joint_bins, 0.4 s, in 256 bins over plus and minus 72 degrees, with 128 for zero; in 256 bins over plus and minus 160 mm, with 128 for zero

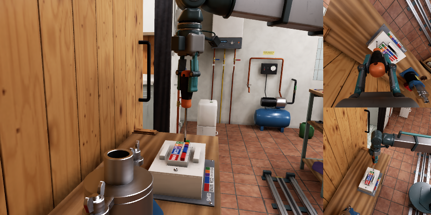R joints -19 96 116 116 1 -96 -28, 700 223 223, 0 1 -100, -73 69 1, 32. Torso joints 691. Camera 629 918 309, 19 -96 -21, -98 -20 2

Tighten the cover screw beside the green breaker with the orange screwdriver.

128 128 128 128 127 129 216 2 128
